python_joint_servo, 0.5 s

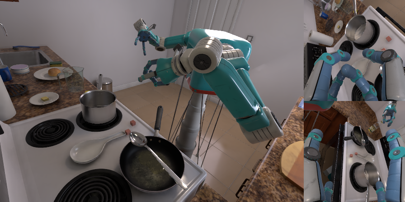R joints 56 39 -28 101 122 -77 43, 392 -50 344, -33 86 -39, 93 36 2, 126, tips 0 -73 123, 72 0 123, 0 72 123, -72 0 123. L joints -12 66 50 118 -74 81 -118, 351 467 339, 65 -49 -57, -65 -75 -10, 42, tips 0 28 123, 18 0 123, 0 -28 123, 15 0 95. Torso joints 574. Camera 335 965 551, -1 -86 -52, -99 -5 10
right.servo_j([0.983, 0.686, -0.492, 1.759, 2.123, -1.339, 0.755])
right.gripper.move(0.126)
right.move_thumb(0.000, -0.073, 0.123)
right.move_index(0.072, 0.000, 0.123)
right.move_middle(0.000, 0.072, 0.123)
right.move_ring(-0.072, 0.000, 0.123)
left.servo_j([-0.217, 1.147, 0.873, 2.062, -1.287, 1.422, -2.058])
left.gripper.move(0.042)
left.move_thumb(0.000, 0.028, 0.123)
left.move_index(0.018, 0.000, 0.123)
left.move_middle(0.000, -0.028, 0.123)
left.move_ring(0.015, 0.000, 0.095)
torso.move(0.574)

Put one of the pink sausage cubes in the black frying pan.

right.servo_j([0.983, 0.686, -0.492, 1.758, 2.123, -1.340, 0.754])
left.servo_j([-0.102, 1.404, 0.504, 2.064, -1.558, 1.236, -1.578])
left.gripper.move(0.043)
left.move_thumb(0.000, 0.028, 0.124)
left.move_index(0.019, 0.000, 0.123)
left.move_middle(0.000, -0.029, 0.123)
